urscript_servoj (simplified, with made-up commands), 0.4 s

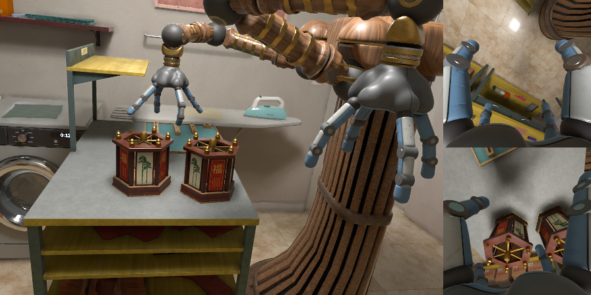R joints 25 101 -91 101 99 -86 -50, 651 -1 226, 2 1 -100, -58 82 -1, 149, tips 0 -88 179, 141 0 162, 0 81 179, -146 0 158. L joints 10 110 75 126 -115 -90 -49, 202 656 340, 0 0 -100, 0 -100 0, 195, tips 0 110 179, 110 0 179, 0 -110 179, -110 0 179. Torso joints 328. Base. Camera 512 1218 544, -6 -94 -33, -99 2 10
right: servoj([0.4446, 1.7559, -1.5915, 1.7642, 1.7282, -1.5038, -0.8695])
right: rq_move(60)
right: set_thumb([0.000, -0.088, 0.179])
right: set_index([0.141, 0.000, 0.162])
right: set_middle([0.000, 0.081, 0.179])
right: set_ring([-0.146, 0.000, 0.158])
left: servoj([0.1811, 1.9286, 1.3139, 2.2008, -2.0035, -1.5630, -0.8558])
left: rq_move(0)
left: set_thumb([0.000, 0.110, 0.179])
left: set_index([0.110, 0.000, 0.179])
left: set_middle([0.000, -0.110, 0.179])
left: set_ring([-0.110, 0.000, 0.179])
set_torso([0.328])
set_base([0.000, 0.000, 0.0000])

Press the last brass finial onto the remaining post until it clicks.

right: servoj([0.5994, 1.7386, -1.6221, 1.8335, 1.6849, -1.4596, -0.8298])
right: rq_move(98)
right: set_thumb([0.000, -0.075, 0.179])
right: set_index([0.146, 0.000, 0.157])
right: set_middle([0.000, 0.062, 0.179])
left: servoj([0.1815, 1.9282, 1.3144, 2.2005, -2.0025, -1.5624, -0.8557])
set_base([0.000, 0.000, -0.0003])
